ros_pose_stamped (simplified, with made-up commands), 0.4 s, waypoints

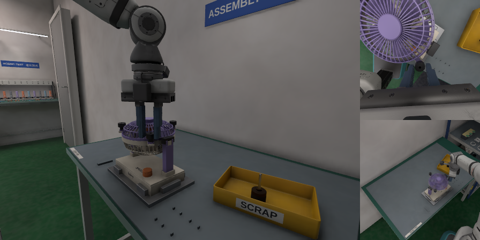R 398 -319 166, 0 0 -100, 33 -94 0, 26. Base. Camera 98 -593 275, 83 53 -19, 54 -84 1
pose: {position: {x: 0.3975, y: -0.3194, z: 0.1659}, orientation: {x: -0.985, y: -0.170, z: 0.002, w: 0.001}}
gripper: {position: 0.0262}
base: {forward: 0.0000, left: 0.0000, turn_left: 0.000}

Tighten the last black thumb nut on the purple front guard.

pose: {position: {x: 0.4012, y: -0.3226, z: 0.1666}, orientation: {x: -0.787, y: -0.617, z: 0.002, w: 0.000}}
